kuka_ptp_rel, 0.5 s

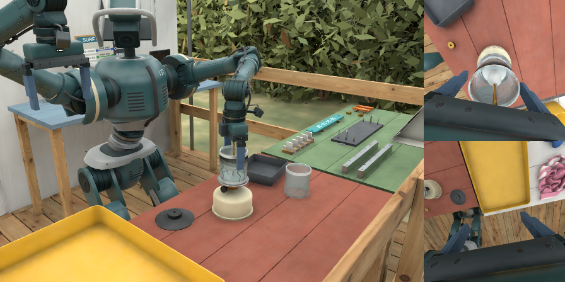R joints -4 123 30 89 -55 111 -164, 349 -425 429, 0 0 -100, 0 -100 0, 110. L joints 108 12 -106 80 109 -81 121, 492 13 183, 0 -1 -100, 83 -55 1, 110. Torso joints 368. Base. Camera 1115 -795 632, -62 70 -36, 75 66 0

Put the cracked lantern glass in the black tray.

L: PTP_REL {A1 -0.10, A2 -0.03, A3 -0.05, A4 -0.03, A5 -0.04, A6 0.07, A7 0.01}
L: GRIP(101.7)
